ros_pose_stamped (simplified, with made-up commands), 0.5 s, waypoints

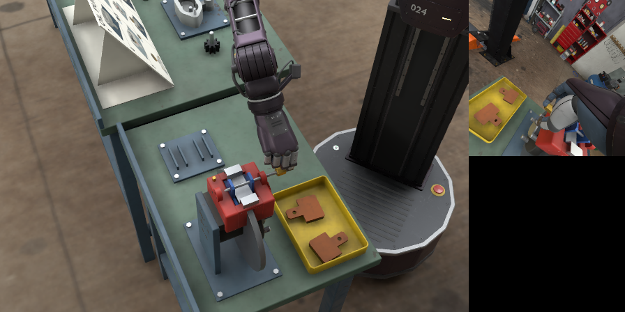R 590 -127 1030, -1 0 -100, 60 80 -1, 13, tips 13 22 105, 14 57 105, 5 37 62, -8 34 56, -18 33 50. Base. Camera 1209 114 1952, -51 -29 -81, -48 88 0
pose: {position: {x: 0.5897, y: -0.1271, z: 1.0298}, orientation: {x: -0.316, y: -0.949, z: 0.002, w: 0.004}}
gripper: {position: 0.0126}
thumb: {thumb_x: 0.0131, thumb_y: 0.0217, thumb_z: 0.1047}
index: {index_x: 0.0144, index_y: 0.0568, index_z: 0.1050}
middle: {middle_x: 0.0053, middle_y: 0.0369, middle_z: 0.0621}
ring: {ring_x: -0.0081, ring_y: 0.0337, ring_z: 0.0556}
little: {little_x: -0.0179, little_y: 0.0333, little_z: 0.0497}
base: {forward: 0.0000, left: 0.0000, turn_left: 0.000}

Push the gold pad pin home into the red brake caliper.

pose: {position: {x: 0.6115, y: -0.1444, z: 1.0293}, orientation: {x: -0.321, y: -0.947, z: 0.003, w: -0.001}}
gripper: {position: 0.0127}
thumb: {thumb_x: 0.0131, thumb_y: 0.0213, thumb_z: 0.1047}
index: {index_x: 0.0095, index_y: 0.0572, index_z: 0.1050}
middle: {middle_x: 0.0052, middle_y: 0.0362, middle_z: 0.0620}
ring: {ring_x: -0.0082, ring_y: 0.0338, ring_z: 0.0552}
little: {little_x: -0.0174, little_y: 0.0334, little_z: 0.0491}
base: {forward: -0.0001, left: 0.0000, turn_left: 0.000}
